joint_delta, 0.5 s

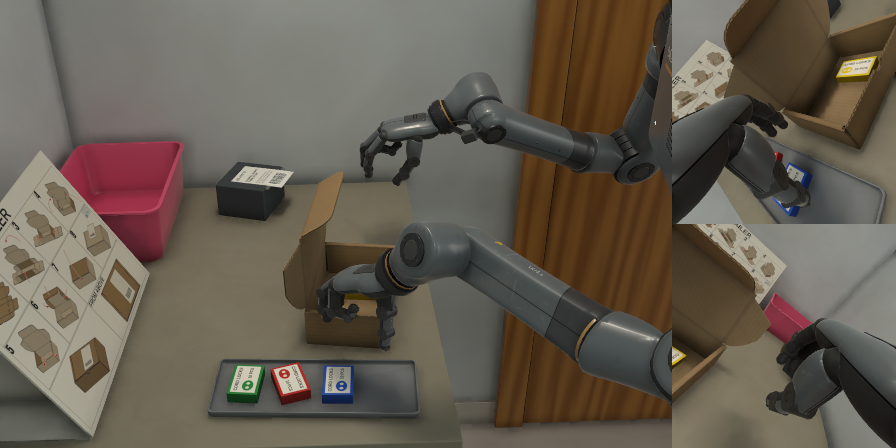R joints 2 22 -20 123 0 -63 26, 568 -178 945, 35 4 -94, 93 12 35, 39, tips 16 19 124, 26 75 125, 6 74 125, -13 40 66. L joints 13 55 -35 118 32 -51 24, 556 197 873, 13 1 -99, -88 46 -11, 83, tips 16 3 124, 28 -96 125, 6 -96 125, -13 -40 66. Torso joints 673. Base. Camera 394 1103 1577, 18 -85 -50, -98 -19 -3

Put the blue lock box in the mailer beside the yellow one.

R499500499500499500500501t500500500i500500500m500500500r500500499 L579605469437837583179501t500500500i500500500m500500500r500500500 B500500500
